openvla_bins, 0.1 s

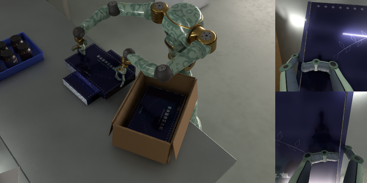R -329 -215 1746, -1 66 75, -70 -54 47, 9, tips 0 19 69, 0 39 96. L -117 -54 1608, -42 84 34, -70 -54 47, 7, tips 0 -20 66, 0 -38 96. Camera 1261, 1 -66 -75

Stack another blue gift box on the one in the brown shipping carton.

129 125 123 128 128 128 5 128 128 128 128 128 128 126 124 125 128 128 128 15 128 129 129 128 128 128
